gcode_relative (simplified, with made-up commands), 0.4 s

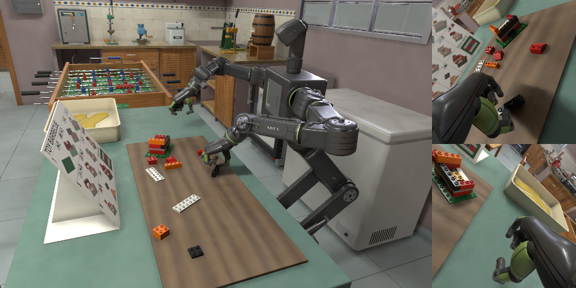R 488 -173 88, 0 -1 -100, 99 10 0, 27, tips 16 18 106, 17 76 108, 6 43 74, -10 40 66, -21 39 60. L 402 262 37, 0 -1 -100, -90 44 0, 15, tips 17 -26 107, 17 -68 108, 7 -43 74, -10 -41 66, -22 -39 60. Base. Camera 606 1222 581, -19 -89 -42, -98 19 4

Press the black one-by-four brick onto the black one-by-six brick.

T1 G91 G1 X0.3 Y0.1 Z-0.2
T2 G91 G1 X0.4 Y-1.5 Z-0.4 A0.0 B0.0 C0.0 S14.9
